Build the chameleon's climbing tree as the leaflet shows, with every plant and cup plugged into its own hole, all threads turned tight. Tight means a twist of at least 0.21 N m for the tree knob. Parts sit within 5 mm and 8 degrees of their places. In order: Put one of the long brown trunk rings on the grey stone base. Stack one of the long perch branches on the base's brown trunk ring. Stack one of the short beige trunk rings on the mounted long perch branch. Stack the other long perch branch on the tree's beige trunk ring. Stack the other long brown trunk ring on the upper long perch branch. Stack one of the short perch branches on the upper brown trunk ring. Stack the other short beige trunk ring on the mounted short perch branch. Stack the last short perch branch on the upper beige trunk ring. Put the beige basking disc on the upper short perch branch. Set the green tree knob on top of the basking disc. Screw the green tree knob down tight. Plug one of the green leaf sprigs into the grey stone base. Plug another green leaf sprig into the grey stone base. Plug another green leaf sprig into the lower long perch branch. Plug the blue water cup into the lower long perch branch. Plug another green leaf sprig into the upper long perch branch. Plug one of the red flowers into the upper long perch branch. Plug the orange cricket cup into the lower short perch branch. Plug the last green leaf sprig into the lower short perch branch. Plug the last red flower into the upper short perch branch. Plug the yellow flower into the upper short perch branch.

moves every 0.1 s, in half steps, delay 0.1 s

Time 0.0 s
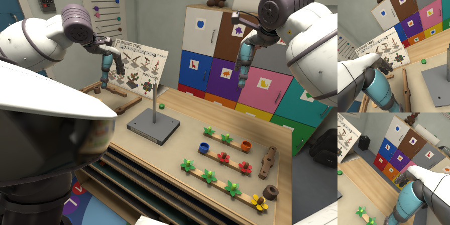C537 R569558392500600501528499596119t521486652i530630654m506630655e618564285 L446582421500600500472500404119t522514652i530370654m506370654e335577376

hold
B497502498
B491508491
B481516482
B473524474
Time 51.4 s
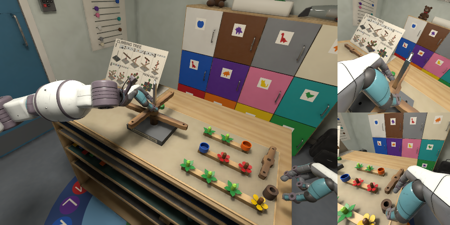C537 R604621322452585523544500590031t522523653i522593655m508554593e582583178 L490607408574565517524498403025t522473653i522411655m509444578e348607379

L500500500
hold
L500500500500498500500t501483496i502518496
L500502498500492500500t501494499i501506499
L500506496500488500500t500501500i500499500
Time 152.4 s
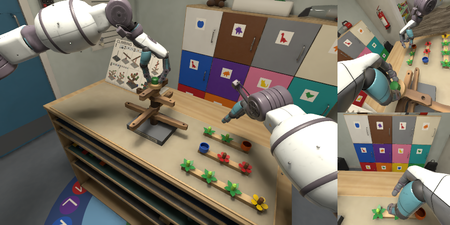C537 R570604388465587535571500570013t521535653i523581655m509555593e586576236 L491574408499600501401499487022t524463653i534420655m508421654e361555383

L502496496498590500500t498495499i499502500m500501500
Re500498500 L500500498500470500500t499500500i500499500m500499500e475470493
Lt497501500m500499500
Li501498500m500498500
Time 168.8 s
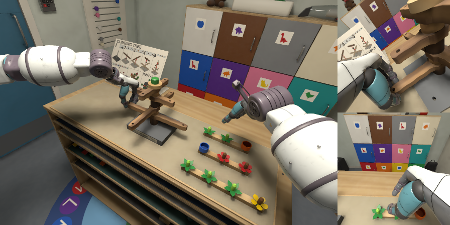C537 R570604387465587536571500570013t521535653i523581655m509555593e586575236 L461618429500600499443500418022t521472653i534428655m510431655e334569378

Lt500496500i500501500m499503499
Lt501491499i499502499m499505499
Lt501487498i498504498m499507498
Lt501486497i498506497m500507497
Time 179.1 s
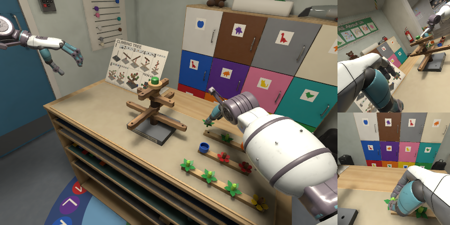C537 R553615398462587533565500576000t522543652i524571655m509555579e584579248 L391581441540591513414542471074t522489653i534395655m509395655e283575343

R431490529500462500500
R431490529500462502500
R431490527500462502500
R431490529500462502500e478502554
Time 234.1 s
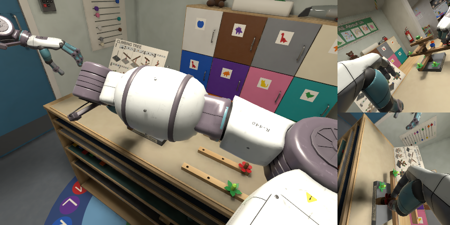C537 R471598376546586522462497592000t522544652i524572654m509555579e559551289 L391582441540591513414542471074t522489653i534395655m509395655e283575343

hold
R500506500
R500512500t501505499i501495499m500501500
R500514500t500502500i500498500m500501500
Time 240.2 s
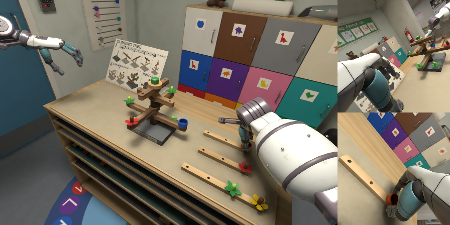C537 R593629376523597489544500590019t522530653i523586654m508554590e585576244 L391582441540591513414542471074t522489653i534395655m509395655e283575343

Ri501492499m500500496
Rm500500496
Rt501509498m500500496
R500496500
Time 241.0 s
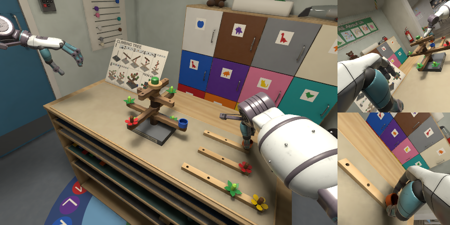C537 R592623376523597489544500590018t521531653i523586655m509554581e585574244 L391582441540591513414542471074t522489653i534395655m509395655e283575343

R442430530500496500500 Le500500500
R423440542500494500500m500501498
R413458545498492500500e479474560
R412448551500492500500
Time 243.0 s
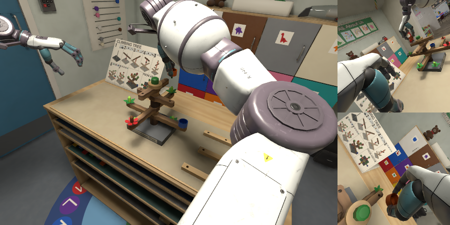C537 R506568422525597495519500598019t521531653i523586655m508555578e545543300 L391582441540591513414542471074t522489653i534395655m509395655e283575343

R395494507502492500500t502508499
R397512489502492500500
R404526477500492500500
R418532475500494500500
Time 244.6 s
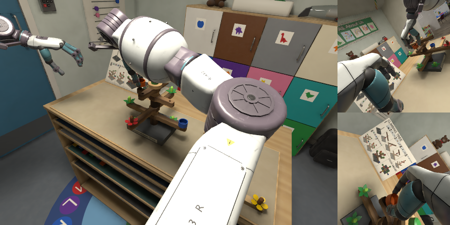C537 R474583419526597497511500599019t522531653i523586655m508555578e535546310 L391582441540591513414542471074t522489653i534395655m509395655e283575343

R500510500
hold
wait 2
R500504500
R500510500t500506499i501494499
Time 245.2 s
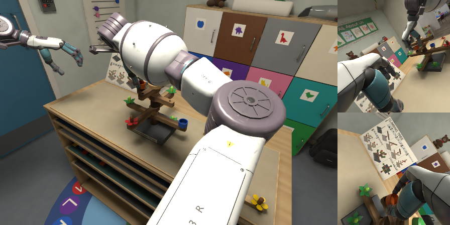C537 R474585419526597498511500599019t522531653i523586655m508555578e536548310 L391582441540591513414542471074t522489653i534395655m509395655e283575343

R500514500t500502500i500498500
R500512500t500499500i500501500
hold
Rt500499500i500501500
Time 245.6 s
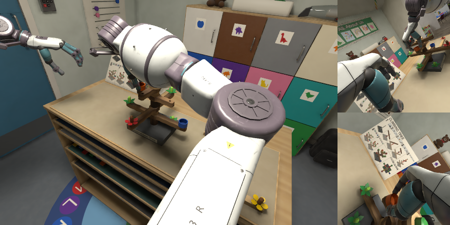C537 R474587419526597498511500599021t522530653i522586655m508555578e536549310 L391582441540591513414542471074t522489653i534395655m509395655e283575343

Rt500499500i500501500
Rt500497500i499503500
Rt500493500i499507500m500499504
Rm500499507
Rm500501509
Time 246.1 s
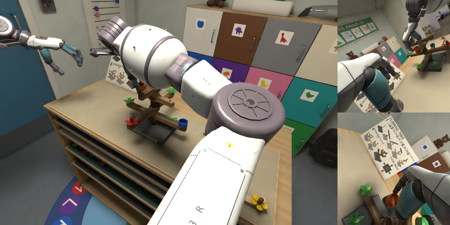C537 R474587419526597498511500599026t522527653i522590655m508555579e536549310 L391582441540591513414542471074t522489653i534395655m509395655e283575343

Rt499498500m500500508
Rm500500507
R496484500m500499505
R490462501t500501500i500498500m500500504
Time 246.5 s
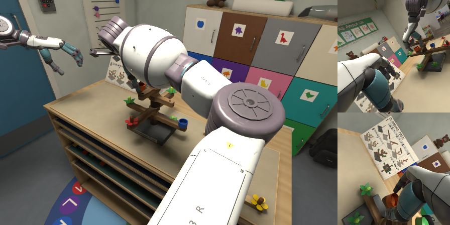C537 R474587419526597498511500599032t522522653i521595655m508555589e536549310 L391582441540591513414542471074t522489653i534395655m509395655e283575343

R485438492t500505500i501495500m500500502
R482428478498502498500t500508500i501491500
R491432451498506496500t500511500i501489500
R503446420498510496500t500504500i501494500
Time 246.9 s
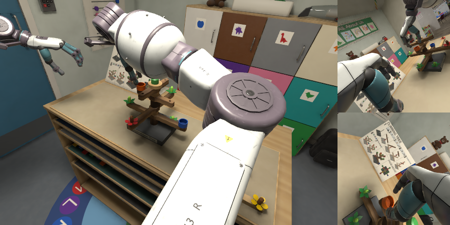C537 R472577417526597497512500599026t521526653i522590655m509554593e533543310 L391582441540591513414542471074t522489653i534395655m509395655e283575343

R521466400500512496500t500504500i501495500
R536482395499514494500t500500499
R553506403497516494500t500504499i500494499m500500498
R565528417497516494500t500501500i500499500m500501500
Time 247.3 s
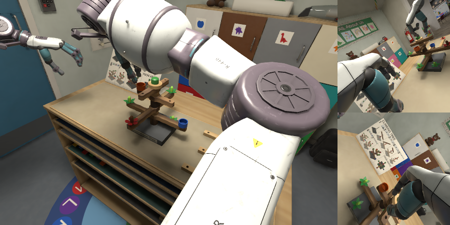C537 R475569398529596495520499598016t522532653i523583655m509554593e541536301 L391582441540591513414542471074t522489653i534395655m509395655e283575343

R578544430495516493500i500498499m500500501
R584550435495516493500t500503499i500496499m500500499
R585552437494516495500t500499500i500501500m500500501
R583552437496516496500t500501500
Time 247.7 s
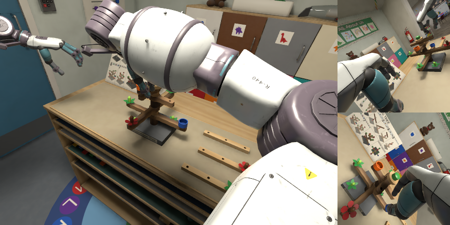C537 R490576383533594491530499595013t522534653i523579654m509554593e553538290 L391582441540591513414542471074t522489653i534395655m509395655e283575343

R583552437497516494500m500500501
R583552437497516494500
R583550439495516493500
R583550439495516493500
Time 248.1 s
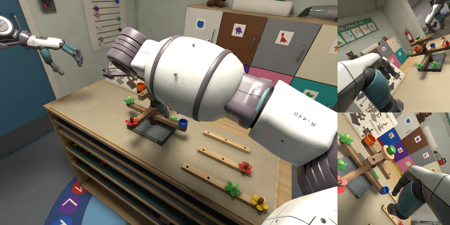C537 R508586369535593485541499591013t522535653i523581655m509555593e565544277 L391582441540591513414542471074t522489653i534395655m509395655e283575343

R581550438497514494500
R583550439497514494500
R583550439494516495500e538522430
R581550438494516495500
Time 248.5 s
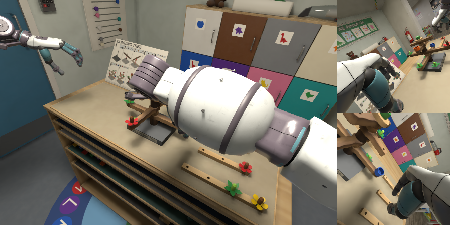C537 R525597356537591480550499587013t522535653i523581655m509555593e575550263 L391582441540591513414542471074t522489653i534395655m509395655e283575343

R581550438497516494500
R581550438497514494500
R581548438494514495500
R579548440494514495500
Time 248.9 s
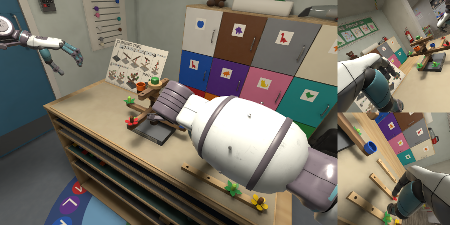C537 R543607343537589473559499580013t522535653i523581655m509555593e581556248 L391582441540591513414542471074t522489653i534395655m509395655e283575343

R566542449496512496500
R548530463496510496500
R528516481
R511506493e501496490
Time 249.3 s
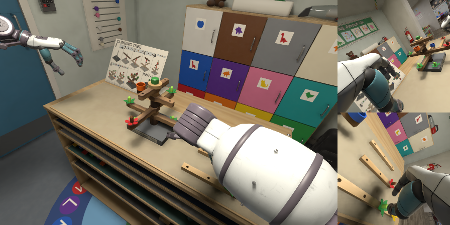C537 R557616332537587467566500575013t522535653i523581655m509555593e585562236 L391581441540591513414542471074t522489653i534395655m509395655e283575343

hold
hold
R500502500
R507518493
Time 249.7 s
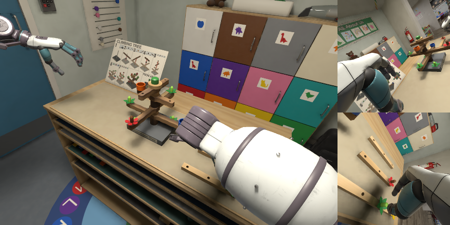C537 R558616331537587467567500574013t522535653i523581655m509555593e585561234 L391582441540591513414542471074t522489653i534395655m509395655e283575343

R513536487
R516540486
R513536487t500501500i500499500
R511530489t500505500i500496500
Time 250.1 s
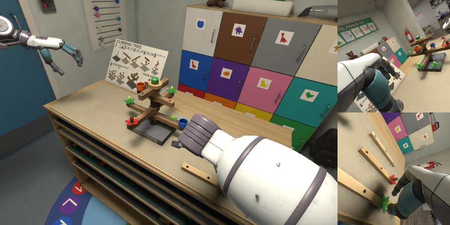C537 R560622329537586466567500574013t522535653i523581655m509555593e586564232 L391582441540591513414542471074t522489653i534395655m509395655e283575343

R509526489
R507516493i500496500
Rt499504500i500496500
Ri500496500
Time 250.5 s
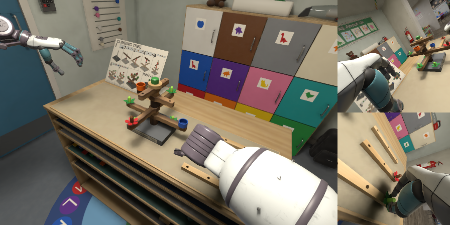C537 R562627327537587467567500574006t522539653i524577655m509554593e587567229 L391582441540591513414542471074t522489653i534395655m509395655e283575343

Rt500503500i501496500
Rt500504500i500495500
Rt501500500i500499500
Rt501504499i501496499m500500499
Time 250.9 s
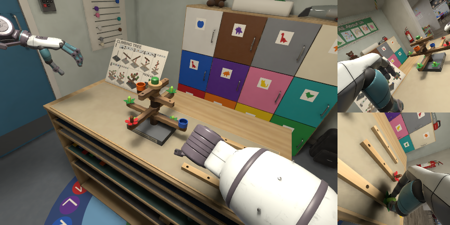C537 R562627327537587467567500574002t521542653i524574655m509554593e587567229 L391582441540591513414542471074t522489653i534395655m509395655e283575343

Rt501507497i501493497m500499496
Rt500509497i501492497
Rm500500496
Rt500509498i501492498m500500496
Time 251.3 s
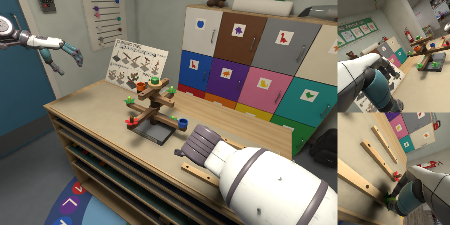C537 R562627327537587467567500574000t522543653i524572654m509554590e587567229 L391582441540591513414542471074t522489653i534395655m509395655e283575343

Rt501508498m500500496
Rm500500496
hold
R500498500m500500496
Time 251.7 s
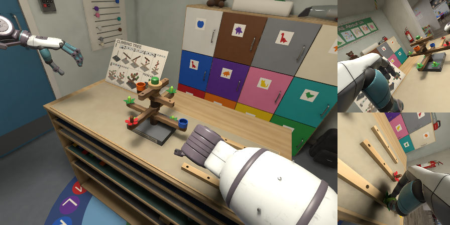C537 R562627327537587467567500574000t521544653i524572655m509554585e587567229 L391582441540591513414542471074t522489653i534395655m509395655e283575343

R500490500
R500482500m500500496
R500478500
R500476500
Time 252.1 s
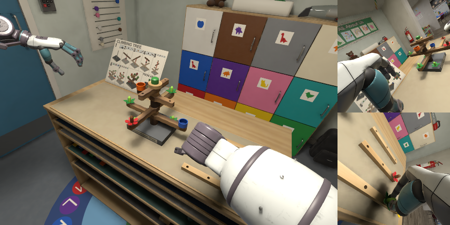C537 R562625327537587467567500574000t521544653i524572655m509554581e587566229 L391582441540591513414542471074t522489653i534395655m509395655e283575343

R500468500m500502498
R498458504
R483446522e491468531
R465440546
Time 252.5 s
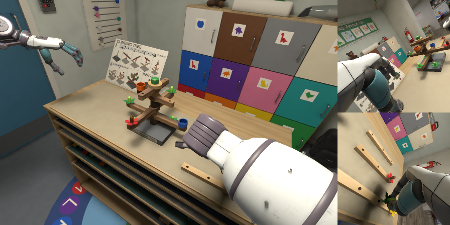C537 R562618328537587467567500574000t521544653i524571655m509556579e586564229 L391582441540591513414542471074t522489653i534395655m509395655e283575343

R451440565
R444448574500498500500e472460593
R441450580e464434589
R441450578500498500500e458434588
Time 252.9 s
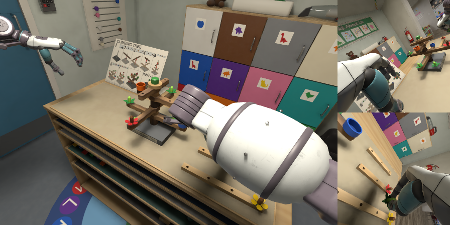C537 R552606341537587467566500575000t521544652i524571655m509556578e583556244 L391582441540591513414542471074t522489653i534395655m509395655e283575343

R441448576
R441450576500498500500
R441452578
R441450578
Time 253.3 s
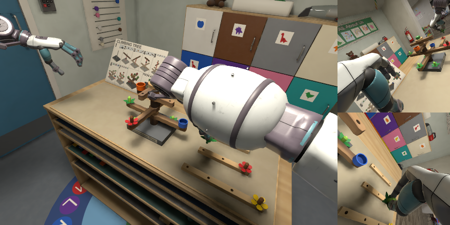C537 R539595357538587467565500576000t521544652i524571655m509556578e573545262 L391582441540591513414542471074t522489653i534395655m509395655e283575343

R439450578502496498500e444462574
R439450576e435438563
R441450576e429438563
R441446578502498500500
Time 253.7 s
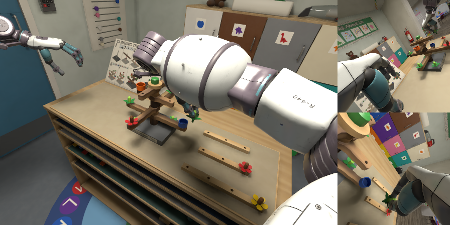C537 R527585374539586468564500577000t521544652i524571655m509556578e561536278 L391582441540591513414542471074t522489653i534395655m509395655e283575343

R441452578
R441452576500496500500
R444454572
R449458565
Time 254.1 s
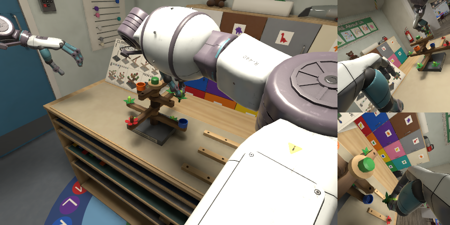C537 R514575390539586468563501578000t521544652i524571655m509556578e546529292 L391582441540591513414542471074t522489653i534395655m509395655e283575343

R465484544
R481512524502498500500
R497518510
R502508502
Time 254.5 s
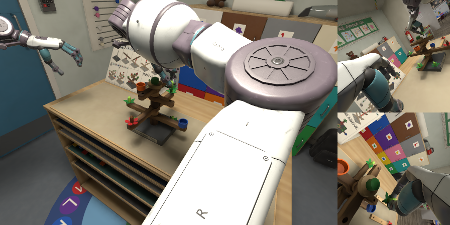C537 R507573398539586468563501578000t521544652i524571655m509556578e536528300 L391582441540591513414542471074t522489653i534395655m509395655e283575343

hold
hold
hold
hold
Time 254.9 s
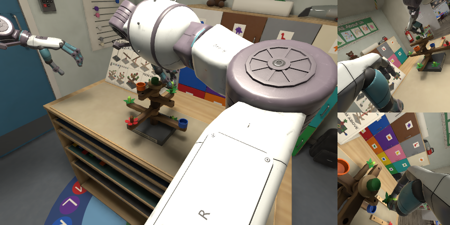C537 R508573398539587469562500578000t521544652i524571655m509556578e536528300 L391582441540591513414542471074t522489653i534395655m509395655e283575343

R500516500506500497500
R496532500511500493500
R496544500t502508498
R498542500502500496500
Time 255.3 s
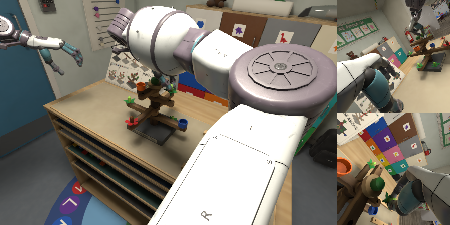C537 R507577398542587473562495578000t521544652i524571655m509556578e537529300 L391582441540591513414542471074t522489653i534395655m509395655e283575343

R500536500
R500524500
hold
hold
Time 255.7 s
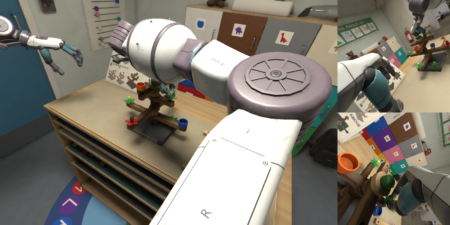C537 R507584398542586473562494578000t521544652i524571655m509556578e538532301 L391582441540591513414542471074t522489653i534395655m509395655e283575343

hold
R500506500
R500512500t501506499i501494498
R500514500t500502500i500498500
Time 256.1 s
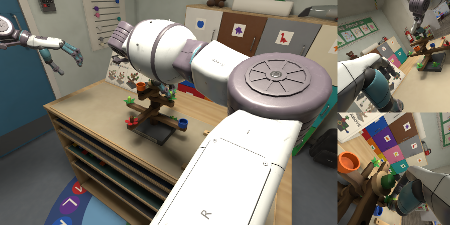C537 R507584398542586473562494578000t522544653i524571655m509556578e539532301 L391582441540591513414542471074t522489653i534395655m509395655e283575343

R500510500t500499500i500501500
R500506500
Ri500501500
Rt501499500i500501500
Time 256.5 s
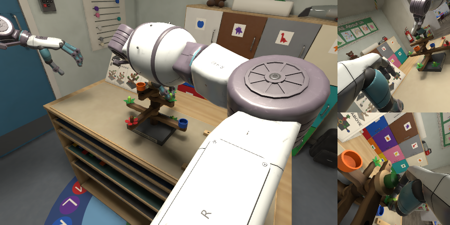C537 R507586398542586473562494578002t521543653i524573655m509556578e539533301 L391582441540591513414542471074t522489653i534395655m509395655e283575343

Rt501497500i500503500
Rt501492500i499508500m500498503
Rt500491500m500499505
Rt500495500m500499510
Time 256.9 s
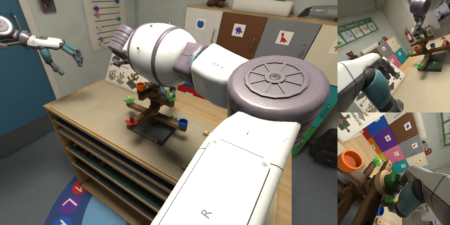C537 R507586398542586473562494578008t522538653i524578655m509555580e539534301 L391582441540591513414542471074t522489653i534395655m509395655e283575343

Rm500501506
Rm500500503
R496492504m500500503
R487474509m500500503
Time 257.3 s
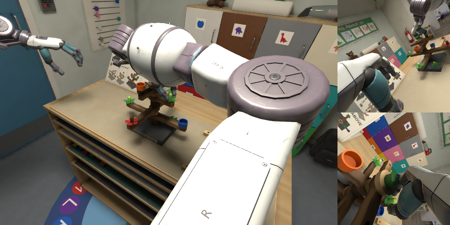C537 R507586398542586473562494578013t522534653i523581655m509555587e539534301 L391582441540591513414542471074t522489653i534395655m509395655e283575343

R485460508502500500500
R498456498502500502500m500500503
R526472483502500504500
R558504462503500506500
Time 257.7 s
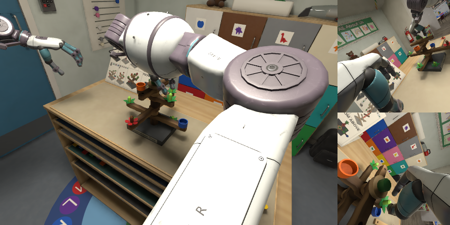C537 R506578399542587474562494578013t522535653i523581655m509555591e537531302 L391582441540591513414542471074t522489653i534395655m509395655e283575343

R580534448503500508500m500500502
R589546443503500508500
R586546445503498508500
R582544445503498508500
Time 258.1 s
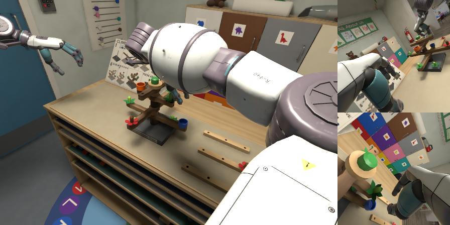C537 R522585389537590476562495578013t522535653i523581655m509555593e551534290 L391582441540591513414542471074t522489653i534395655m509395655e283575343

R582542445503500508500
R584544445503500508500
R584544445503500508500
R585544443503500506500e554528413
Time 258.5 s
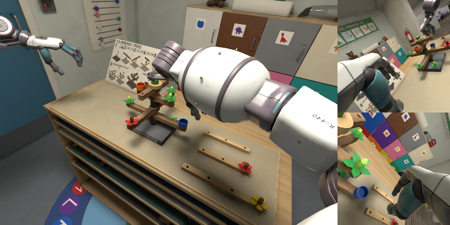C537 R539594377532592479562496579013t522535653i523581655m509555593e567541273 L391582441540591513414542471074t522489653i534395655m509395655e283575343

R585542443503500506500
R582542445503500508500
R584544445503500508500
R586544445503500508500
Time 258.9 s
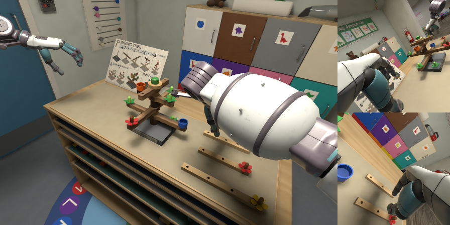C537 R556603366527594481562498579013t522535653i523581655m509555593e578548254 L391582441540591513414542471074t522489653i534395655m509395655e283575343

R582544445503500508500
R578542446503500508500
R571536453e518528424
R554528464502500504500e510516447
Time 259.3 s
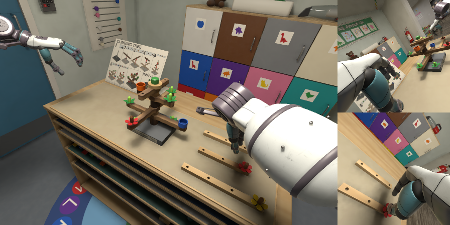C537 R573612355522596483562499579013t522535653i523581655m509555593e584557236 L391582441540591513414542471074t522489653i534395655m509395655e283575343

R533518477
R515506492
hold
hold
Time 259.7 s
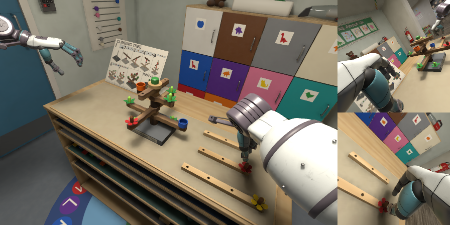C537 R580615351521597484562500579013t522535653i523581655m509555593e586560227 L391582441540591513414542471074t522489653i534395655m509395655e283575343

hold
R504520496
R509538493
R511544491
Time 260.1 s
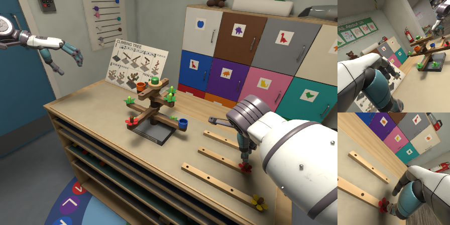C537 R580618350521596484562500579013t522535653i523581655m509555593e586560227 L391582441540591513414542471074t522489653i534395655m509395655e283575343

R509536493i500498500
R507532493t500504500i501494500
R505528494
Ri501494500
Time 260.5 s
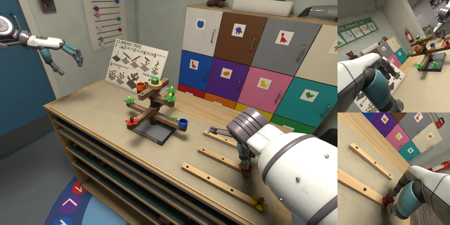C537 R582625349521596484562500579010t522536653i524578655m509555593e587564226 L391582441540591513414542471074t522489653i534395655m509395655e283575343

R502506500t499503500i500494500
Rt499503500i500495500
Ri501494500
Rt500499500i500497500
